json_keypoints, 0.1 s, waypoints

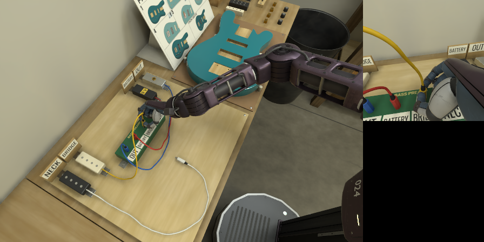R 654 -80 57, 36 61 -71, 86 -51 0, 1, tips 15 30 91, 16 50 92, 6 38 53, -9 36 47, -18 35 43. Base. Camera 414 196 656, 18 -48 -86, -93 -38 1
{"arm": {"points": [609.9, -152.7, 142.2, 644.5, -74.5, 57.4, 662.8, -85.4, 57.4], "thumb": [14.9, 29.9, 90.7], "index": [15.6, 49.7, 92.2], "middle": [5.7, 38.0, 52.9], "ring": [-8.6, 35.8, 46.9], "little": [-18.2, 34.9, 42.6]}, "base": [0.0, 0.0, 0.000]}

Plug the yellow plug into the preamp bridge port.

{"arm": {"points": [611.2, -151.5, 136.4, 645.2, -73.8, 50.9, 662.5, -83.8, 51.0], "thumb": [16.8, 45.9, 80.7], "index": [18.8, 32.8, 81.2], "middle": [5.7, 37.2, 53.0], "ring": [-8.0, 34.4, 47.4], "little": [-17.9, 34.9, 42.5]}, "base": [0.3, 0.0, 0.000]}
